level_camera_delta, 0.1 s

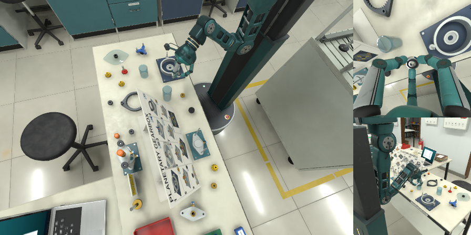R 48 664 504, -24 96 -14, 62 26 75, 27, tips 0 -21 152, 19 11 151, -19 11 152. Base. Camera 787, 6 93 37, 100 -6 0

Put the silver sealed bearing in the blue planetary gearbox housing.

R483502545502517495485t500509496i490493495m510492495
